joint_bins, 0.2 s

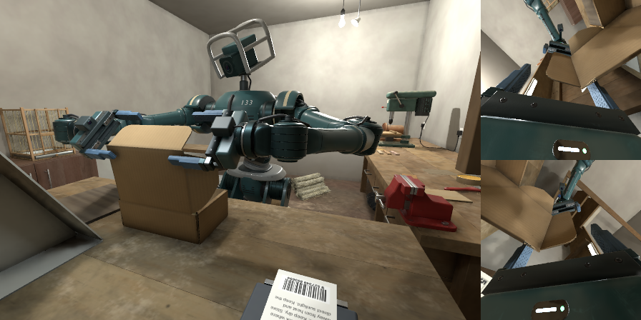R joints 82 30 -80 59 -11 68 -45, 578 -35 241, -11 99 -1, -73 -7 68, 110. L joints 75 51 -71 78 -14 59 -43, 555 145 242, 11 -99 -1, 74 8 -67, 110. Torso joints 328. Base. Camera 906 464 298, -85 -47 -23, -48 88 -1

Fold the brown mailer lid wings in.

129 126 123 123 132 130 150 255 130 126 123 124 132 130 149 255 128 128 128 128
